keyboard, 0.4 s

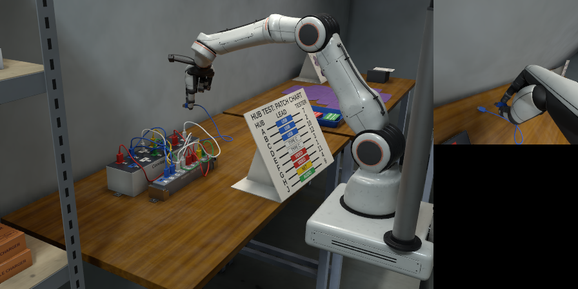R -101 499 1761, -14 99 11, -9 -12 99, 0, tips 17 48 176, 24 74 175, 9 64 89, -14 61 80, -31 60 72. Base. Camera 1560, 0 36 93, 100 -1 0

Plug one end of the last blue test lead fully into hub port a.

> d8 r96 w4 i4 q10 j3
